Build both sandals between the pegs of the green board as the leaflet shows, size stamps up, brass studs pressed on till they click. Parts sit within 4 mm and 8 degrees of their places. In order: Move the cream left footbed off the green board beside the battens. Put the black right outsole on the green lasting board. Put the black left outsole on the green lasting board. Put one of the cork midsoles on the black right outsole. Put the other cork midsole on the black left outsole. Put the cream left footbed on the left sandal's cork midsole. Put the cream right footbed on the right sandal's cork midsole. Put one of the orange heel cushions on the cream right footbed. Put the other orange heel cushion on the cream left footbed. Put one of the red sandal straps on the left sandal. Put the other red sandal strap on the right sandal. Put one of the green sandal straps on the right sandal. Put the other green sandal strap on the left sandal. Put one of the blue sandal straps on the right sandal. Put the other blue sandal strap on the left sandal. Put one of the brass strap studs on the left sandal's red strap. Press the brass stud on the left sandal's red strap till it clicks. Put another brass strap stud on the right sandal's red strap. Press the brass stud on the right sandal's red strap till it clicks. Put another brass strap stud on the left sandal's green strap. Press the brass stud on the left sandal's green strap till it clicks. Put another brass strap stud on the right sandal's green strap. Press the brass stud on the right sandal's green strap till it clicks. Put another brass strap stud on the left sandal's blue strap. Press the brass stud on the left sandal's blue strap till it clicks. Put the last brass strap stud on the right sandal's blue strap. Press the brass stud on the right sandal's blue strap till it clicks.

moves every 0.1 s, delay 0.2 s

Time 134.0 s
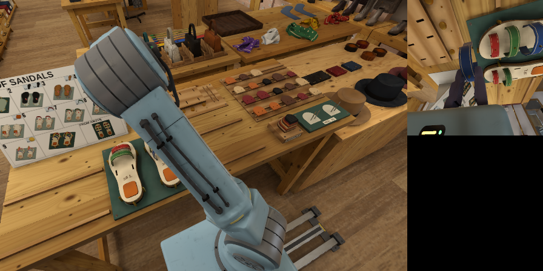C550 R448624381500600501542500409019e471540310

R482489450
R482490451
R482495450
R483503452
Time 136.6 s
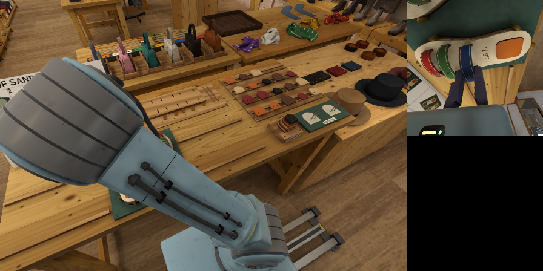C550 R431640336499600500543500410019e468536284

R500501500500500500511
hold
hold
hold
R501499500
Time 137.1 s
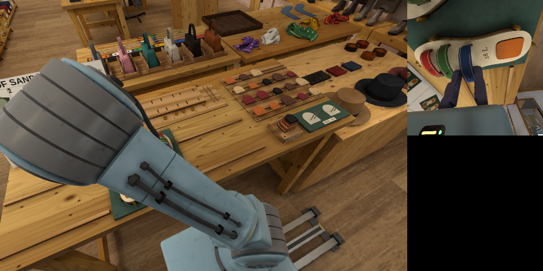C550 R431640336499600500543500410030e468537284

R501497499
R501490498
R500478499
R501475504500498500500
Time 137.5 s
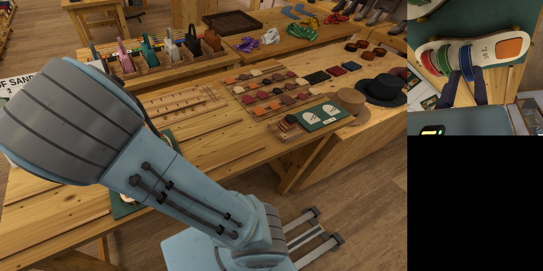C550 R432639335499600500543500410030e468536284

R503483511500493500500
R505494519500487500500
R506503524500484500500e499502521
R507508527500483500500
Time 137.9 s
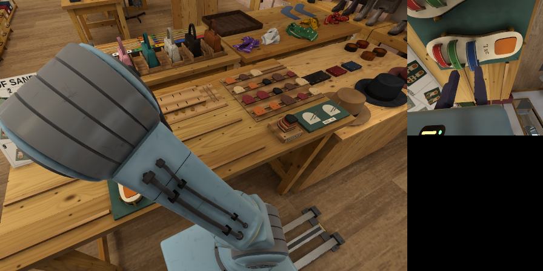C550 R433630339499600500550501413030e473533284

R507509528500481500500
R506508527500481500500
R506508527500482500500
R507508528501482500500
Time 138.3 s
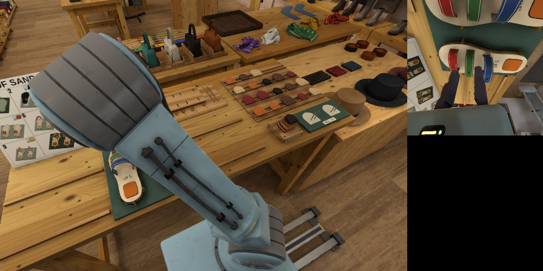C550 R436634350499600500572500430030e472535293

R507509527501482500500
R507509527500482500500
R507508528500482500500
R507508527500482500500
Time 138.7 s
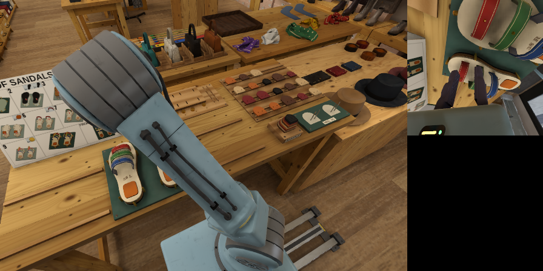C550 R439637362500600500588500453030e470538303

R507508527500482500500
R507509527500482500500
R507508527500482500500
R506508527500482500500
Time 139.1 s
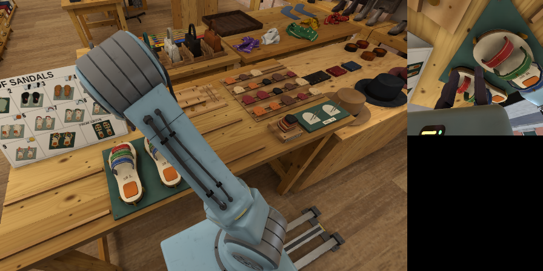C550 R442641375500600500598500479030e470542313

R505508527500482501500
R502509528500482500500
R499509528501482500500
R494509528500482500500
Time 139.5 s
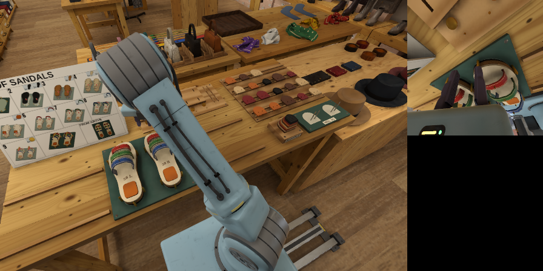C550 R444645387500600500600500507030e471547324

R491508529500482500500e495522521
R490511526500484500500e494523519
R492515520500487500500e495521517
R496513512500492501500
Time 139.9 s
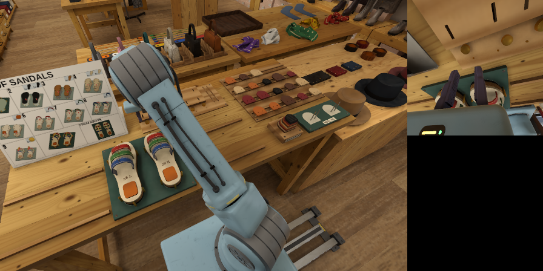C550 R441648399500600500594500534030e469555333

R498506505
hold
hold
hold
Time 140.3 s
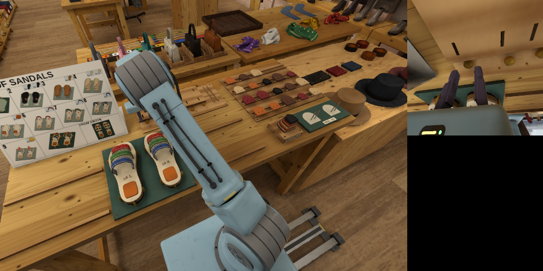C550 R440652404500600500590500543030e468562339

R500500500
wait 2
R500507500
R500513499
R500514499
R500512499
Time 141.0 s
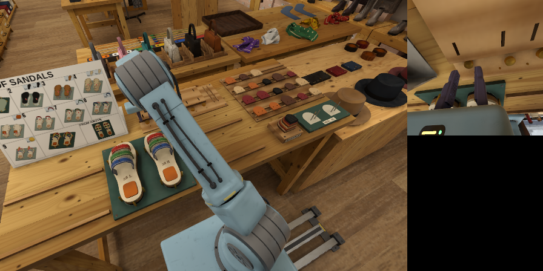C550 R440653404500600500590500543030e468562339

R499508499
R498504499
R498501499
hold
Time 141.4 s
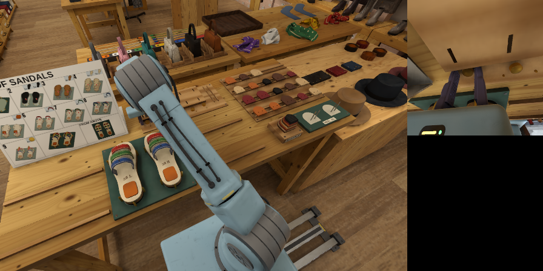C550 R440659403500600500590500543030e467564340

hold
R500500500500500500470
hold
hold
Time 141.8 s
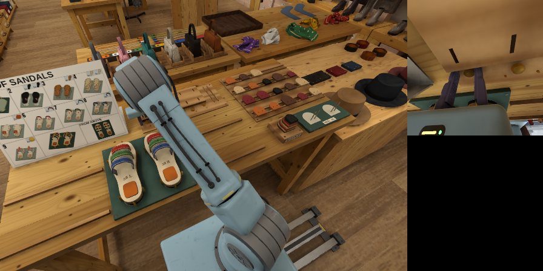C550 R439659403500600500590500543030e466565340

hold
hold
hold
R500498500
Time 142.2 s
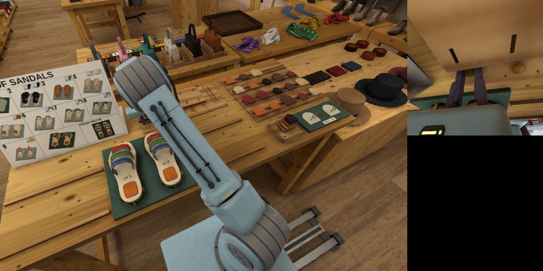C550 R439659403500600500590500543018e466565340

R500487500
R500474500
R500465498
R500463495
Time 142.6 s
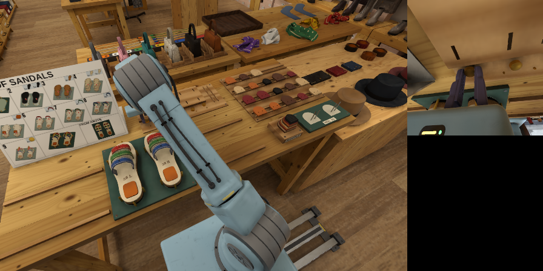C550 R439655403500600500590500543018e467563339

R502467482
R503476467
R500488456
R495497452500500499500e503477469
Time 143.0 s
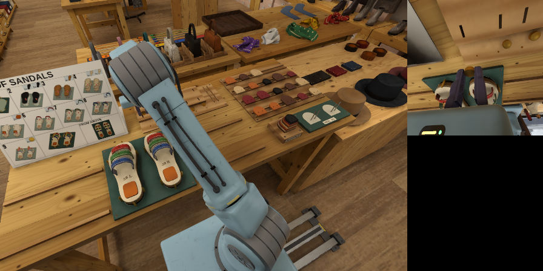C550 R440640397500600500590500543018e470554333

R487500453
R480500454
R475501456
R475500458
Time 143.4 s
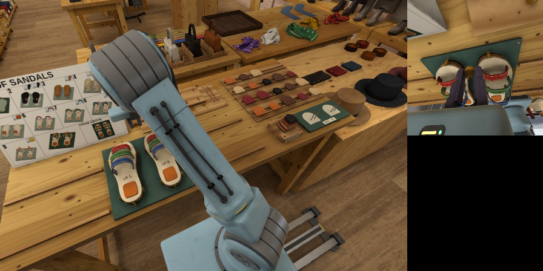C550 R436638377500600500590500543018e471544319

R479500466
R485500475e491500480
R492500487e493501486
hold
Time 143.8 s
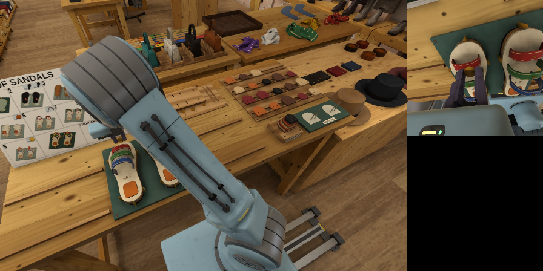C550 R427639362500600500590500543018e468542308

hold
R500500500
hold
hold
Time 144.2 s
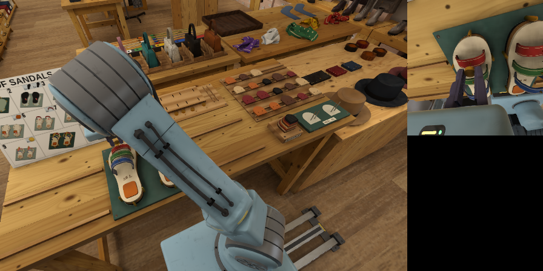C550 R425639358500600500590500543018e466542305

hold
R500505500499499499500
R500510500497499497500
R500511500
R500508500
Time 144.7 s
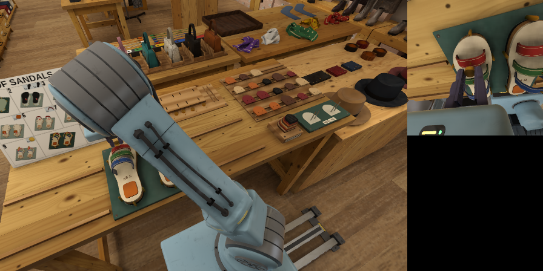C550 R424639358501600499590500543018e465542305

R500506500
R499505500
R500503500
hold
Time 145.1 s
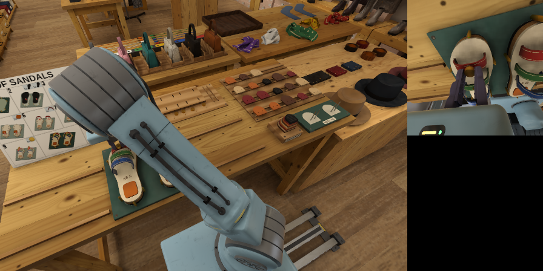C550 R424643358503600497590499544018e463545307

hold
R500502500500500500510
R500502500500500500508
hold
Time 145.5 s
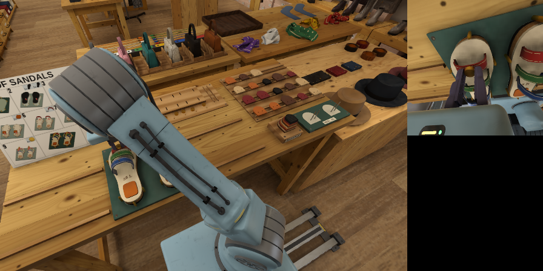C550 R424643358502600497590499544018e463545307

hold
R500496500
R501489500
R498488499501500501500
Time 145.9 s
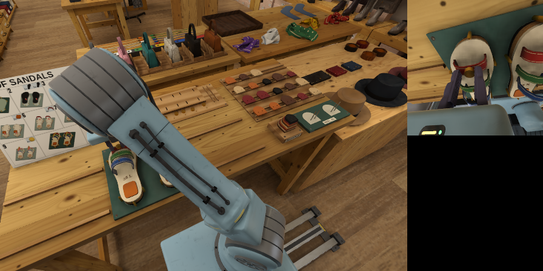C550 R425644358503600497590499544026e463545307

R490493496502500502500
R488500495502500502500
R494504498
R499509500
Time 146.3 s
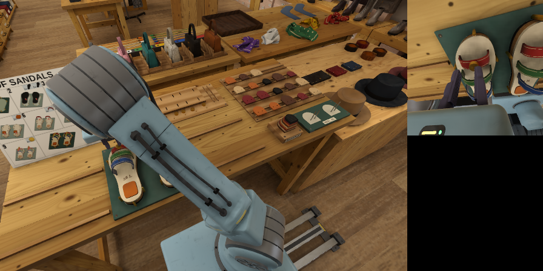C550 R422640357501600499590500544026e464543305

R500515500
R500518500
hold
hold
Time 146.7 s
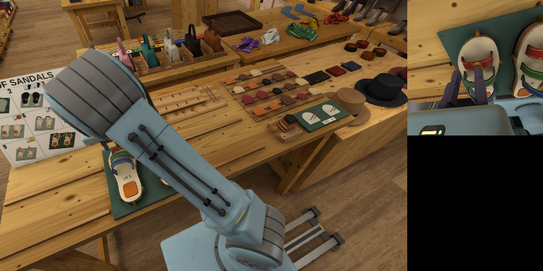C550 R421642357500600500590500543026e462544305

R500502499
R501488500499500499503
R505483508500500500500
R512488517
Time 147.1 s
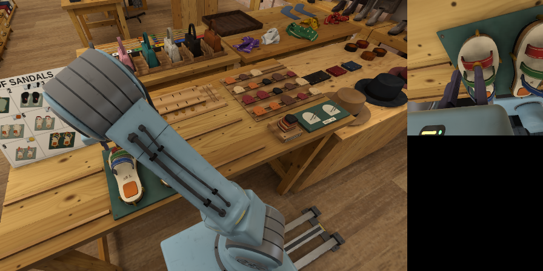C550 R421641357501600500590499544026e463544304

R520501529
R526509537
R528513540
R528514541
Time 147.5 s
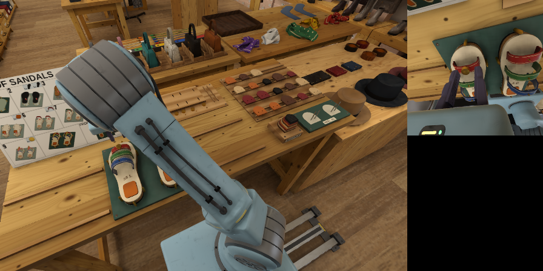C550 R428638366501600500590500544029e466543308

R529514541
R529514541
R527513540e510512532
R528513540
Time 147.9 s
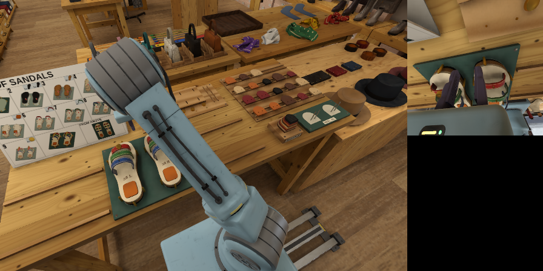C550 R441644384501600500590500544029e468548320

R529514540
R527513538
R522511532
R516508523
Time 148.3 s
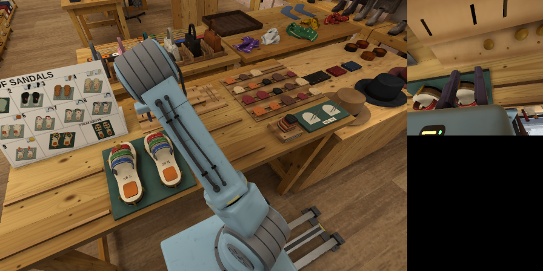C550 R453650402501600500590500544029e472554335

R508504512
hold
hold
hold
